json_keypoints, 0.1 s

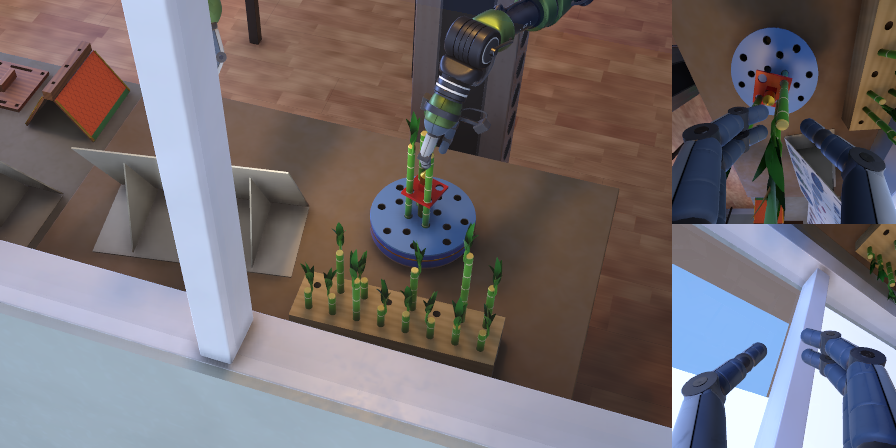R 694 -250 549, 64 11 -76, -53 79 -32, 34, tips 0 -26 146, 12 25 147, -12 25 147. L 440 92 272, -2 -13 -99, 100 -9 -1, 32, tips 0 25 146, 12 -24 146, -12 -24 147. Base. Camera 1700 464 1602, -59 -27 -76, -39 92 -2
{"right": {"points": [617.9, -262.9, 640.3, 708.4, -270.9, 557.4, 680.0, -228.4, 539.9], "thumb": [0.0, -26.1, 145.7], "index": [11.5, 25.1, 147.0], "middle": [-11.5, 25.0, 146.8]}, "left": {"points": [442.8, 107.7, 390.5, 466.1, 89.2, 271.3, 414.4, 94.0, 271.8], "thumb": [0.0, 25.4, 145.8], "index": [11.5, -23.7, 146.5], "middle": [-11.5, -23.6, 146.7]}, "base": [0.0, 0.0, 0.000]}

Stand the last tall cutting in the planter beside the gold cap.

{"right": {"points": [617.6, -262.9, 640.4, 708.1, -271.0, 557.5, 679.7, -228.4, 540.0], "thumb": [0.0, -26.2, 145.6], "index": [11.5, 25.2, 146.9], "middle": [-11.5, 25.1, 146.8]}, "left": {"points": [443.5, 114.9, 416.5, 471.2, 95.9, 297.3, 410.2, 101.7, 297.9], "thumb": [0.0, 29.9, 145.6], "index": [11.5, -28.8, 146.3], "middle": [-11.5, -28.6, 146.7]}, "base": [0.1, 0.0, 0.000]}
